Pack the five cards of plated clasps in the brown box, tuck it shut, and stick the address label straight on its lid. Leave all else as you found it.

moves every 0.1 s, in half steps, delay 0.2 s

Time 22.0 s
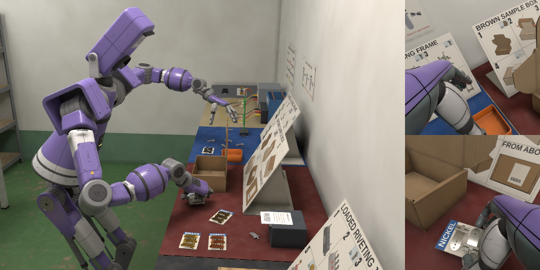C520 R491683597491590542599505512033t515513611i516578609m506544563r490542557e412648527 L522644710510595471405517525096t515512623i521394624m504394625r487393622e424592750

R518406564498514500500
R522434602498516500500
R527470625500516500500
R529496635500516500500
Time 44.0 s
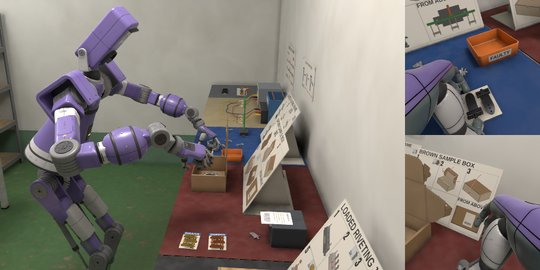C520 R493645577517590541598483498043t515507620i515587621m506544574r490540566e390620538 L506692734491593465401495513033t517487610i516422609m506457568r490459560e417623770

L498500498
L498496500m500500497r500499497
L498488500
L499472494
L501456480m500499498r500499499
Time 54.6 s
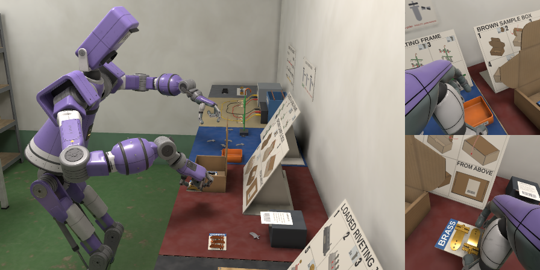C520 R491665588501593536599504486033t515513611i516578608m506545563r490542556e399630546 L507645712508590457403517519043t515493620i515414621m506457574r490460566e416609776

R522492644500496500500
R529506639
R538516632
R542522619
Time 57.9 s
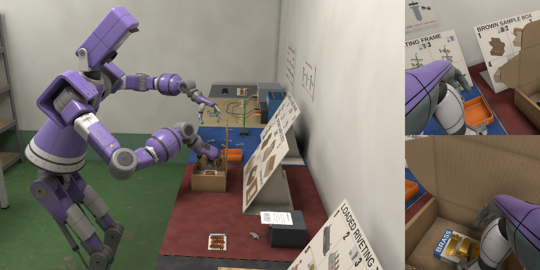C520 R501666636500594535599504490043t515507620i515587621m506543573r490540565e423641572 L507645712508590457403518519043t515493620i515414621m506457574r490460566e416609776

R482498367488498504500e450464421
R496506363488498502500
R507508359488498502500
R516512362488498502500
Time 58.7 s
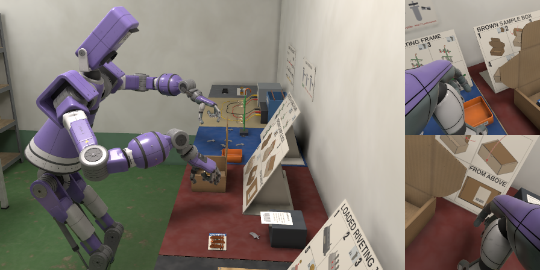C520 R500667582497598520600505492043t515507620i515587621m506544574r490540566e407628548 L507645712508590457403518519043t515493620i515414621m506457574r490460566e416609776

R522510365488498500500
R520506364486498500500
R516510366486500500500
R512518375490500500500
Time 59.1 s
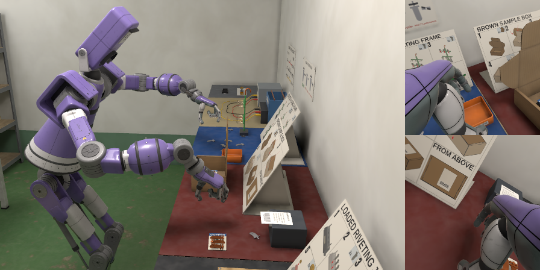C520 R505669548496599510600505492043t515507620i515587621m506544574r490540566e409624547 L507645712508590457403518519043t515493620i515414621m506457574r490460566e416609776

R509526385492500501500
R508532416
R505534451
R503524477
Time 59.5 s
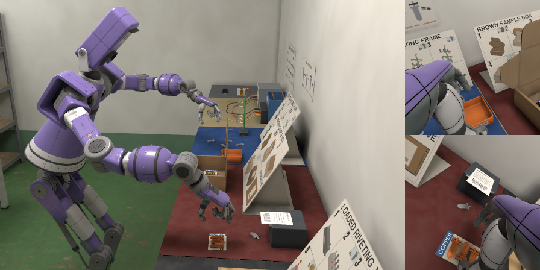C520 R507673526495600505600505492043t515507620i515587621m506544574r490540566e418620552 L507645712508590457403518519043t515493620i515414621m506457574r490460566e416609776

hold
hold
hold
R500516512
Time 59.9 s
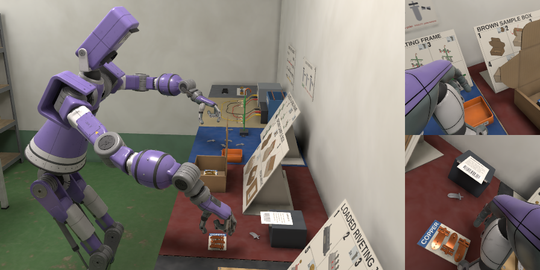C520 R507677521495600504600505492043t515507620i515587621m506544574r490540566e421620554 L507645712508590457403518519043t515493620i515414621m506457574r490460566e416609776

R502534526
R502546528500498500500
R502552524
R500542514
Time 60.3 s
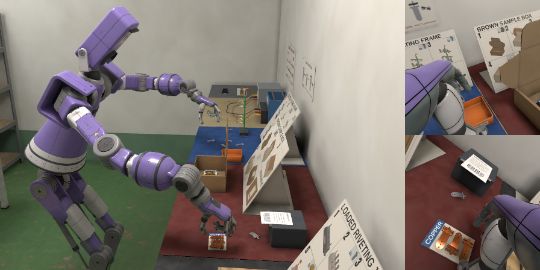C520 R508683525495600504600505492043t515507620i515587621m506544574r490540566e420623555 L507645712508590457403517519043t515493620i515414621m506457574r490460566e416609776

R499528506
R498514500
hold
hold
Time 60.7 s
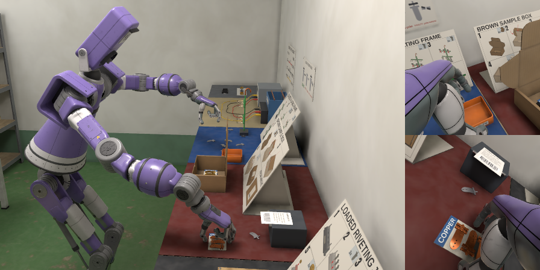C520 R508689527496600504600504493043t515507620i515587621m506544574r490540566e421626557 L507645712508590457403518519043t515493620i515414621m506457574r490460566e416609776

hold
R496518501t500504494i500495492
R496524501t501511486i501490487
R496524501t501511487i501488489
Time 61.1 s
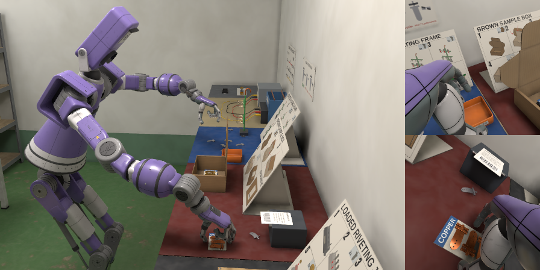C520 R508689527497600504600503493042t515508619i515586619m506544574r490540566e421626557 L507645712508590457403518519043t515493620i515414621m506457574r490460566e416609776

R498516502t502510492i502489495
R500508500t499500502i500498501
Rt498504502i500493500m500500498r500500498
Rt499510501i501489499m500500497r500500497
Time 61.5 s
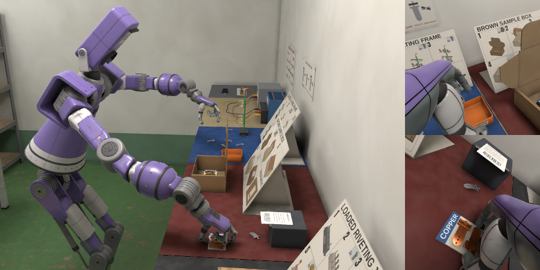C520 R508692527496600504600504493033t516514610i516579609m506544574r490540566e422626558 L507645712508590457403518519043t515493620i515414621m506457574r490460566e416609776

Rt499507500i501494499m500500497
Rt499508500m500500497r500500497
Ri501493499m500500497r500500497
Rt499509500i501492499m500500497
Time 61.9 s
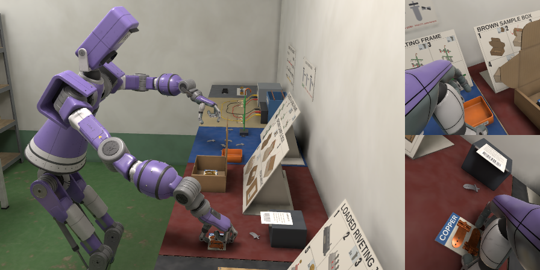C520 R508692527496600504600504493033t516514611i516579609m506544571r490540563e423626558 L507645712508590457403518519043t515493620i515414621m506457574r490460566e416609776

Rt499510498i501491497m500500497r500501497
hold
R496506501t499512498i501489497m500500497r500501498
R498502500
R498494500t500513498i502488497m500500497r500501498
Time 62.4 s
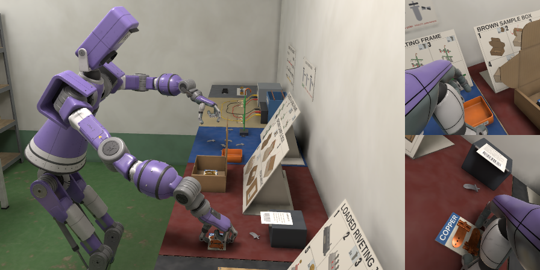C520 R508692527496600504600505492033t516514611i516579609m506544567r490541559e422626558 L507645712508590457403517519043t515493620i515414621m506457574r490460566e416609776

R498486502
R499470508e476494475
R499454520m500501499r500501499e467492469
R498442551e456494466
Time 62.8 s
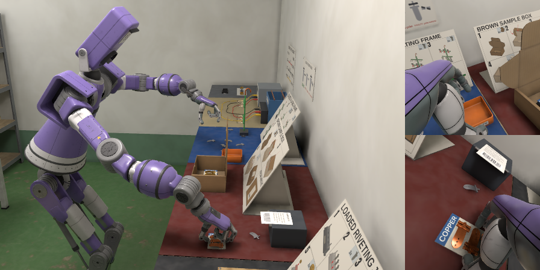C520 R508689528495600504600505493032t515514611i516579609m506544564r490542557e419626555 L507645712508590457403517519043t515493620i515414621m506457574r490460566e416609776

R495434586
R490442611500502500500
R489450627
R485460632
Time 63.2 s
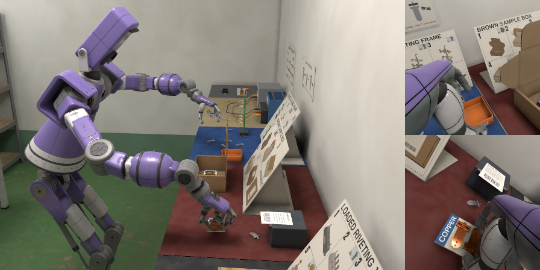C520 R507676545496600503600504492033t515514611i516579609m506545563r490543556e410625548 L507645712508590457403518519043t515493620i515414621m506457574r490460566e416609776

R483466632502500502500
R480470636
R477474633
R474476633e526512524
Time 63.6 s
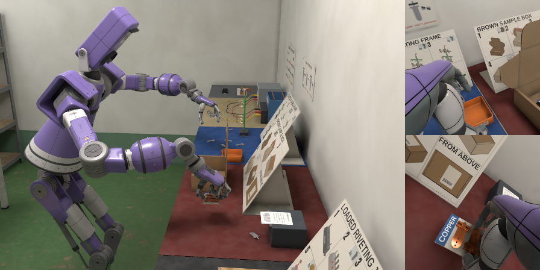C520 R504669570496600504600504491033t515514611i516579609m506545563r490543556e410627549 L507645712508590457403517519043t515493620i515414621m506457574r490460566e416609776

R472478638500502500500e535514533
R472484636
R476490633
R486494636502500502500
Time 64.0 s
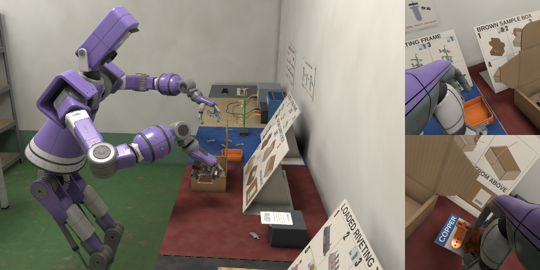C520 R497664603496600503599504490033t515514611i516579609m506545563r490543556e417631557 L507645712508590457403517519043t515493620i515414621m506457574r490460566e416609776

R500502637
R523512624e560512592
R538518607e554502591
R537514585500500500500e540498579
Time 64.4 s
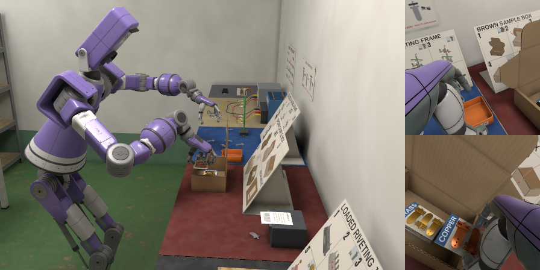C520 R498664631495600504599505490033t515514611i516579609m506545563r490543556e429635574 L507645712508590457403517519043t515493620i515414621m506457574r490460566e416609776

R527506559e524498555
R512504528e512498526
R503500508
hold
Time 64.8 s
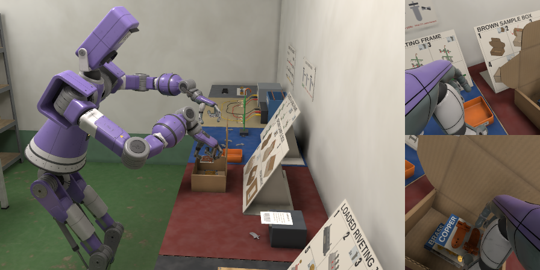C520 R504666645495600504599505490033t515514611i516579609m506545563r490543556e436635587 L507645712508590457403517519043t515493620i515414621m506457574r490460566e416609776

hold
R500502500
hold
R502502500
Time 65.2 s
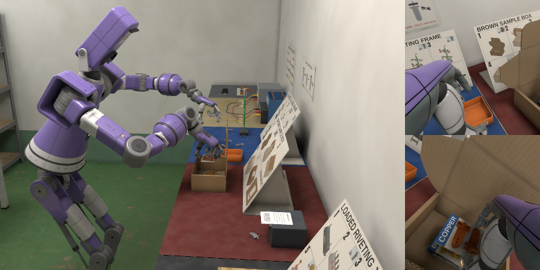C520 R504666645495600504599505490033t515514611i516579609m506545563r490543556e436635587 L507645712508590457403518519043t515493620i515414621m506457574r490460566e416609776

hold
hold
R500500500
hold
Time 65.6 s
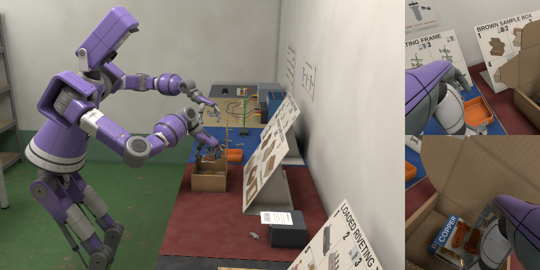C520 R504666645495600504599505490033t515514611i516579609m506545563r490543556e436635587 L507645712508590457403517519043t515493620i515414621m506457574r490460566e416609776

hold
R504522499
R508544499
R508562499
R508568501
R504554501
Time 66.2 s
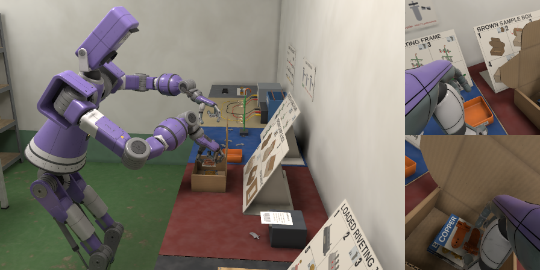C520 R505677644495600504599505490033t515514611i516579609m506545563r490543556e434638588 L507645712508590457403517519043t515493620i515414621m506457574r490460566e416609776

R502534500
R500516500
hold
hold
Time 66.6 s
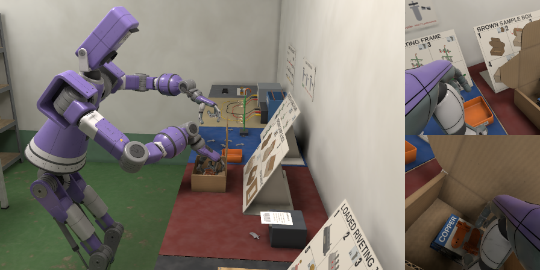C520 R506683644495600504599505490033t515514611i516579609m506545563r490543556e432641589 L507645712508590457403517519043t515493620i515414621m506457574r490460566e416609776

hold
Rt501513497i501489498
hold
R500498498
hold
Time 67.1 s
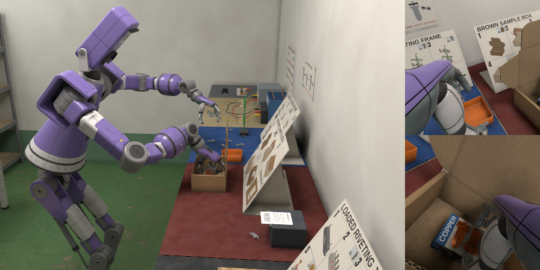C520 R506683644495600504599505490033t515514611i516579610m506545563r490543556e432641589 L507645712508590457403518519043t515493620i515414621m506457574r490460566e416609776

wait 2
Rt501507499i501494499
R500498500t500499500i500499500
R500494500t500499502i500501502
R500490500t499498503i499502503
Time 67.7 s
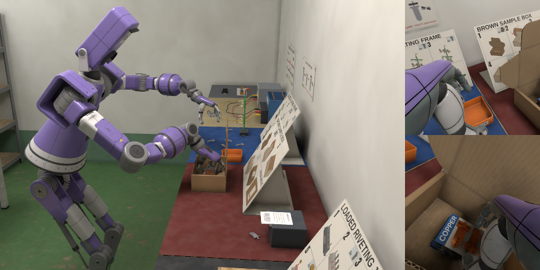C520 R506682644495600504599505490033t516514611i516579610m506545563r490543556e432641589 L507645712508590457403517519043t515493620i515414621m506457574r490460566e416609776

R500488500t500498504i500504506m500500501
R500486500t500495507i500507509m500499505r500498504
R500474500m500500506r500499505
R495458497t500496504m500500506r500499505e508482489
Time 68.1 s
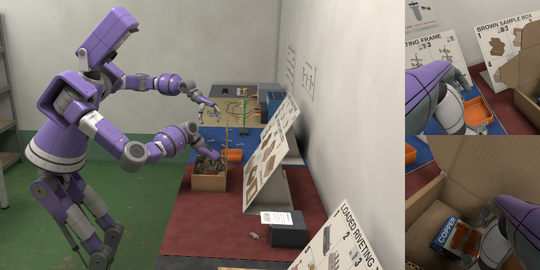C520 R506680644495600504599505490038t515511616i515584617m506545564r490543557e433640588 L507645712508590457403518519043t515493620i515414621m506457574r490460566e416609776

R483436480504500497500m500500506r500499506e503480465
R469422456507498495500m500499505e487484439
R457438417513496492500r500499504e453494404
R452454384521494489500e416494373
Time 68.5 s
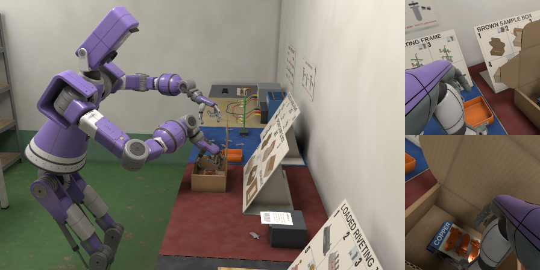C520 R502667640498600507600503491043t516507620i515587621m506544572r490541564e432637581 L507645712508590457403517519043t515493620i515414621m506457574r490460566e416609776

R465462364524492486500m500500501e399484366
R483458361524492486500e399468382
R495454359524494486500e400456398
R500452363524494484500
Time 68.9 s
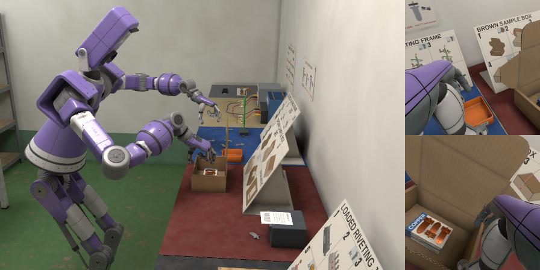C520 R496659617506598520600495495043t516507620i515587621m506543574r490540566e413633555 L507645712508590457403518519043t515493620i515414621m506457574r490460566e416609776

R496456367522494487500
R492462378521494489500
R491468400513496492500
R492478434
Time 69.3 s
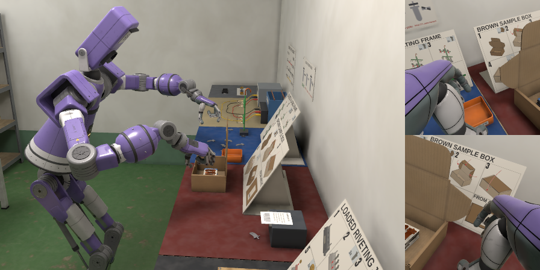C520 R494648586515591538599484498043t515507620i515587621m506544574r490540566e394622540 L507645712508590457403518519043t515493620i515414621m506457574r490460566e416609776

R496490470
hold
hold
hold
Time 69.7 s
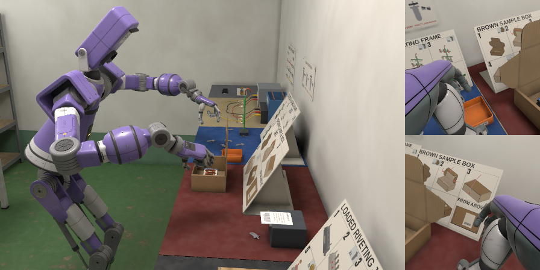C520 R493645577517590540598482499043t515507620i515587621m506544574r490540566e390618538 L507645712508590457403518519043t515493620i515414621m506457574r490460566e416609776

hold
Li500499500
Lt500502501i501497502m500500505r500500501
Lt500508503i502491504m499497520r500502513
Lt500514504i505488505m498476542r499489539
Lt501515502i506486502m498445545r498453554
Lt502510500m499447530r498435541
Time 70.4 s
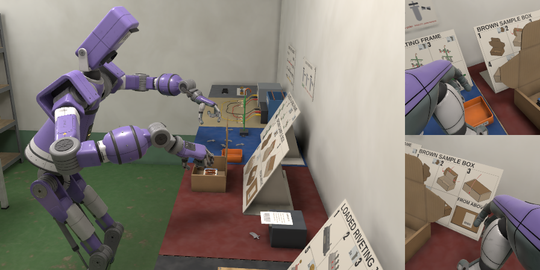C520 R493645577516590540598483499043t515507620i515587621m506544574r490540566e390618538 L507645712508590457403518519057t515501623i517404625m505454595r490462581e416609776

Lt500506499i502495499m500461510r499451518
Lm500482500r500477500
Lr500489498
hold
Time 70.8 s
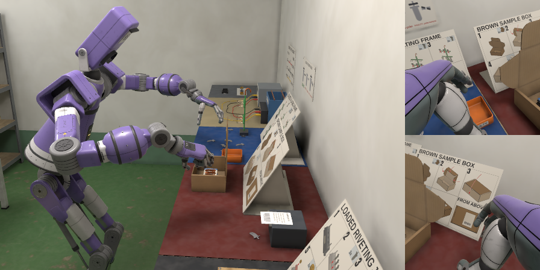C520 R493645577516590540598483499043t515507620i515587621m506544574r490540566e390618538 L507645712508590457403517519096t516512623i521395624m504400626r488402623e416609776

Rt500499500i500501500
Rt500496502i501505502m500500509r500499504 Lm500499500
Rt503489504i502511504m499508529r499498521 Lr500499500
Rt497485504i505515504m498536547r498522548
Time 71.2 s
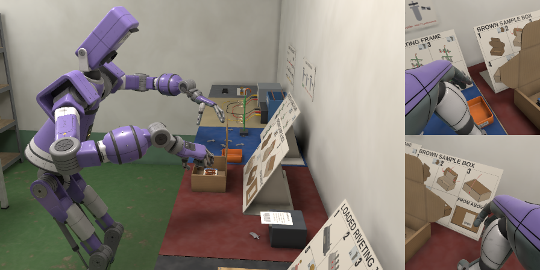C520 R493645577516590540598483499045t516506620i516588621m506543576r490540567e390618538 L507645712508590457403518519096t515513623i521395624m504394625r488394622e416609776

Rt498486501i505512501m498559540r497558551
Rt501492500m499554522r498561534
Rt501496499i501502499m500529504r499543509
Rm500511500r500520498
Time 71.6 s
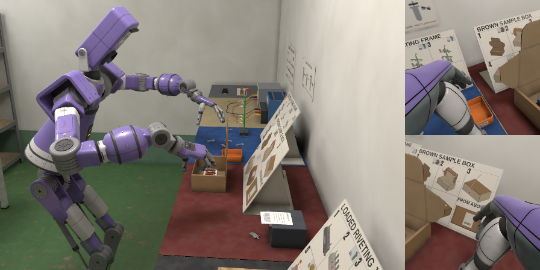C520 R493645577516590540598483499094t515490623i521602625m504595626r487586623e390618538 L507645712508590457403517519096t515513623i521395624m504394625r488393622e416609776

Rm500504499r500510498
Rt499505501i500502499m500500499r500502499 Lt500494501i500501500m500501500r500501500
R504494512500502500500t500511502i500496500m500493500r500493500 L503498495t500489502i500507501m500507500r500507500
R508484529498502500500t500516501i500491500m500488500r500488500 L509496491496500503500t500484501i500512501m500512500r500512500
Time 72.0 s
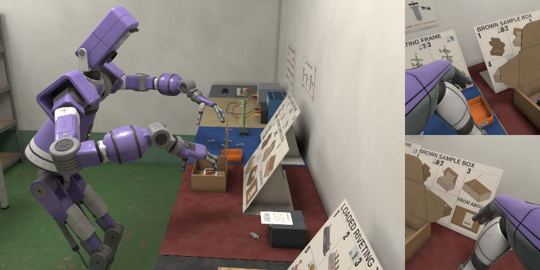C520 R493645577516590540598483499096t515489623i521601626m504605625r487606622e390618538 L507645712508590457403517519096t515511623i521396625m504394625r488393622e416609776

R515468556494502499500t500513500m500487500r500488500 L516492483493498505500t500487500m500512500r500512500
R520456578488504498500t500510500m500488500r500489500 L521490477491498505500t500489500m500512500r500511500
R522446590484506498500t500510500i501495499m500488500r500488500 L526486472489498508500t499489500i500506499m500512500r500512500
R520438594482508499500t500514500i500491499m500488500r500488500 L531484465485498508500t499486500i500509499m500512500r500512500
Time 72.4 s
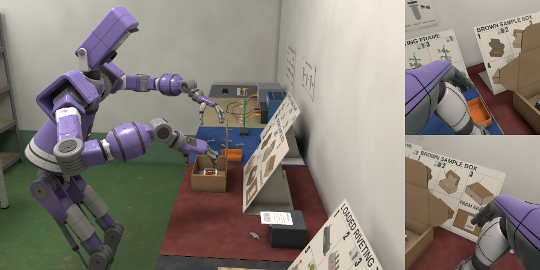C520 R496640586517591537598482498073t515504624i520591626m504592625r487593622e398621541 L510643709506588454403516517074t516496624i521408626m504406625r488405622e419611774

R519436596481508497500i500490500m500488500r500488500 L535482464483498509500t500487500i500510500m500512500r500512500
R519438598481508497500t500510500i500489500m500488500r500488500 L533484465483498509500t500490500i500511500m500512500r500512500
R521442602481508497500t500502500i500488500m500495500r500495500 L533482465483498509500t500498500i500512500m500507500r500507500
R527446601479508497500t500502500i500495500m500496500r500496500e601462582 L531484467483496511500t500498500i500507500m500505500r500505500
